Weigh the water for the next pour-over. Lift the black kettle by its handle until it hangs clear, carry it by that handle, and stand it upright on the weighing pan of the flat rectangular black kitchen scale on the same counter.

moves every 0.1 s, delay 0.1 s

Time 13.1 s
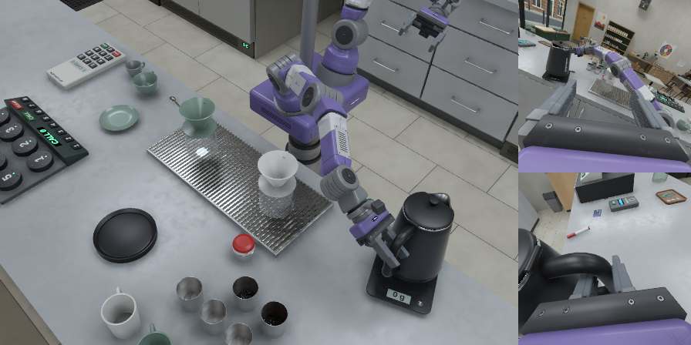C547 R584748409562548438429500430028e542720521 L618708581443507418419480555094e602671676

R500498503504500497500
hold
R499495504504500496500
hold
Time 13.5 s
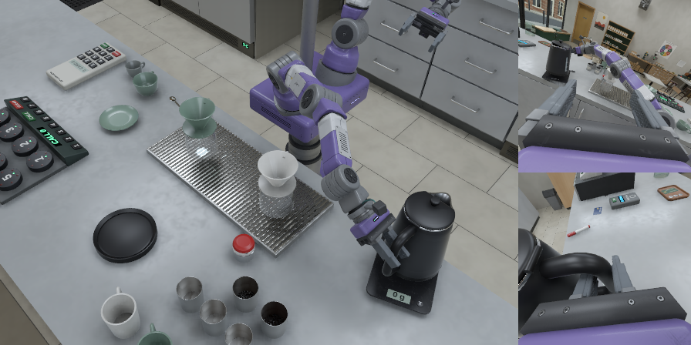C547 R584749409561550438429500430028e542721520 L618708581443507418419480555094e602672676

hold
hold
hold
R500496504
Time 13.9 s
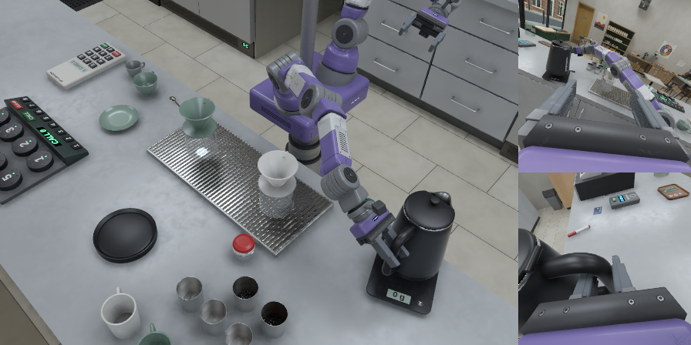C547 R584748409561550439429501430028e541721520 L618708581443507418419480555094e602672676

R500495506
hold
R500495505504500496500
hold
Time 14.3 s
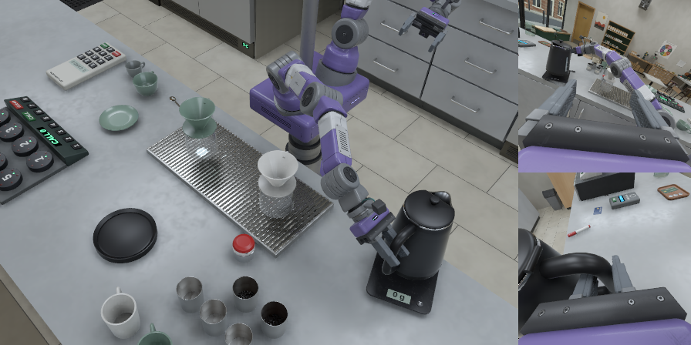C547 R584748410561550439429501430028e542719521 L618708581443507418419480555094e602672676

hold
R499500502
R499505502
R499511501
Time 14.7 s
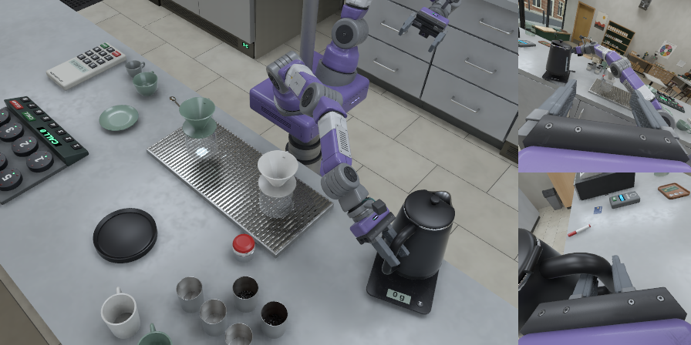C547 R584748410561550439429501430028e542720521 L618708581443507418419480555094e602672676

R499514500
R499512501
R499509502
R499505503502501498500
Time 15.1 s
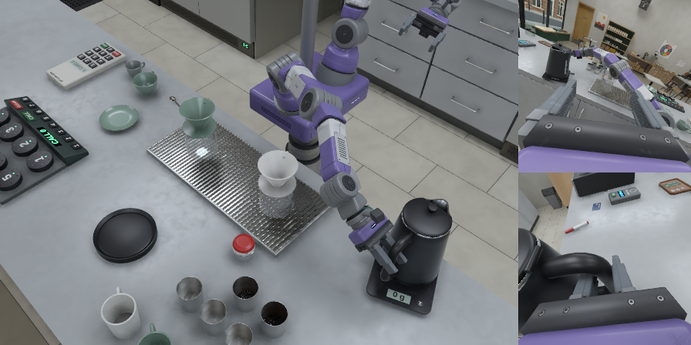C547 R584755409561550439429501430028e542723520 L618708581443507418419480555094e602672676

R499502504500501499500
R500499504499500500500
R499501503499500501500
hold
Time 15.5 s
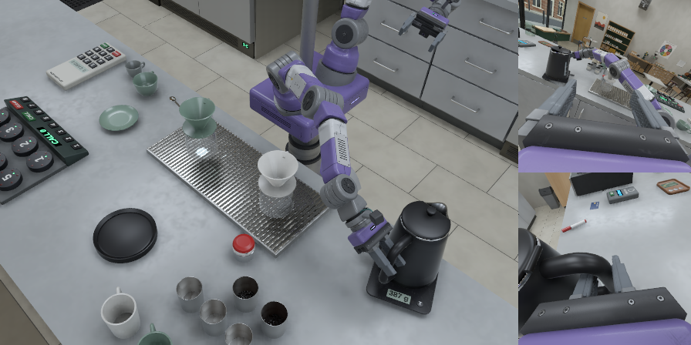C547 R583757409560550437428499431027e543722521 L618708582443507418419480555094e602672676

hold
R500500502
hold
hold
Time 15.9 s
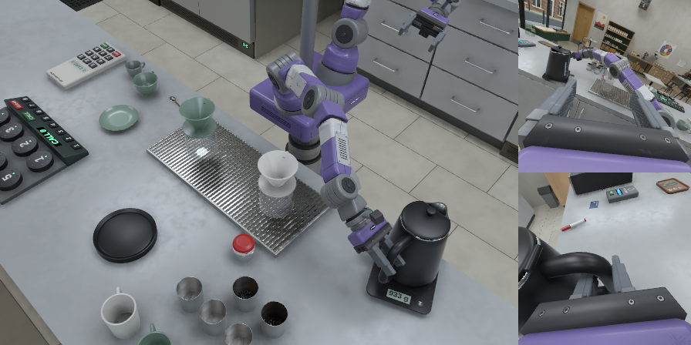C547 R583758409559550437428499431027e543721521 L618708582443507418419480555094e602672676

R500501500496499504512
R499500501496499504522
R500500502497500502500
R499499501498500502524
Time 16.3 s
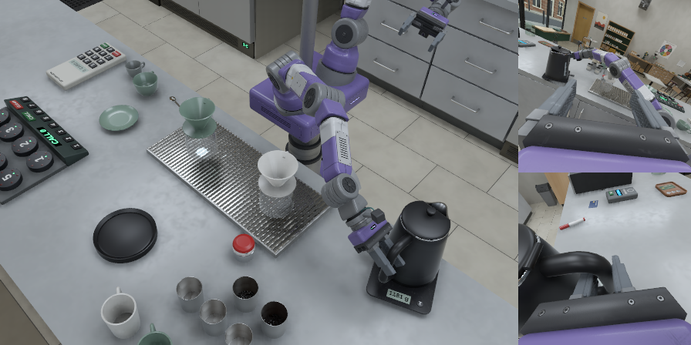C547 R583758410558550436428495431028e544720522 L618708582443507418419480555094e602672676

R498501501
R497500501
R496497504
R493494508
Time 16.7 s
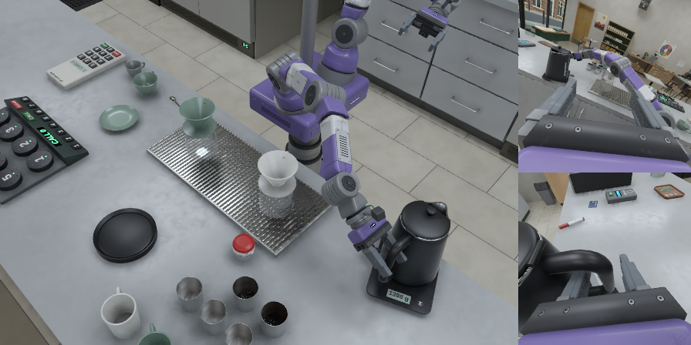C547 R582758410557550435428492431052e544717523 L618708582443507418419480555094e602672676

R488489514
R483484520500500500516
R480477524
R479472526500500500534
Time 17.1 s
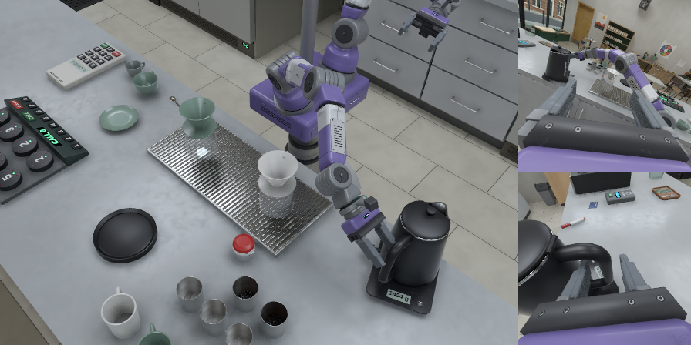C547 R578753416557550435428492431052e543708527 L618708582443507418419480555094e602672676

R480472523
R484475518501500501526
R489482512
R493488507
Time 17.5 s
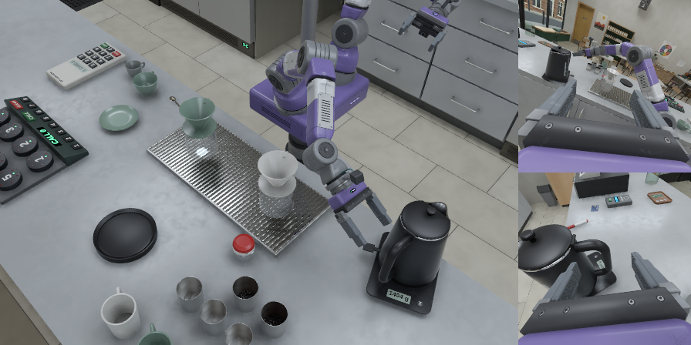C547 R570742425557550435428492431094e537693536 L618708582443507418419480555094e602672676

R496494503500500500500
hold
hold
R500500500
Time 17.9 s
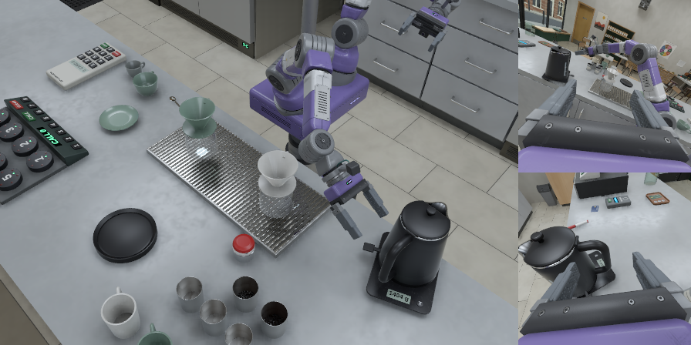C547 R568738427557550435428492431094e536691538 L618708582443507418419480555094e602672676

hold
hold
hold
hold
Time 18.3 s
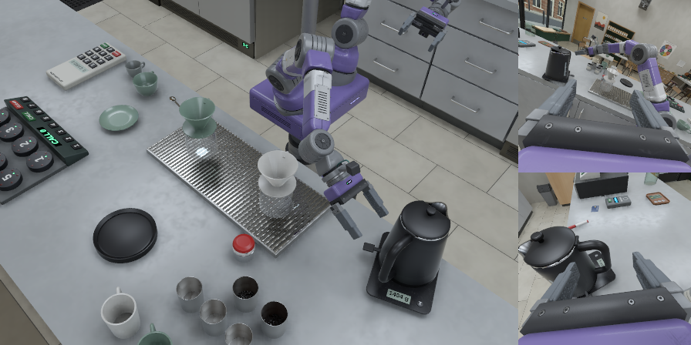C547 R567738427557550435428492431094e536691538 L618708582443507418419480555094e602672676

hold
hold
hold
hold
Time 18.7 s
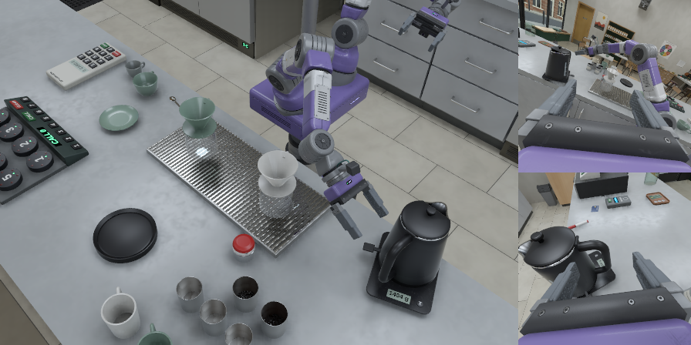C547 R568738427557550435428492431094e536691538 L618708582443507418419480555094e602672676

done
